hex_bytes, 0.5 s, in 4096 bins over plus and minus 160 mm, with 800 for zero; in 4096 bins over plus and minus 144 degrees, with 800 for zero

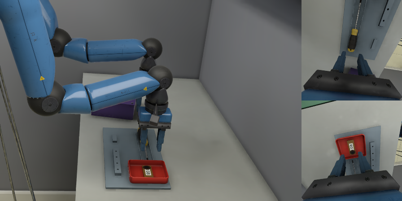R 68 621 1082, 0 100 0, -99 0 -13, 40. L 45 609 1331, 0 100 1, -99 0 -13, 37. Base. Camera 735, 4 40 92, 99 -11 0

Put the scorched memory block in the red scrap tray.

done
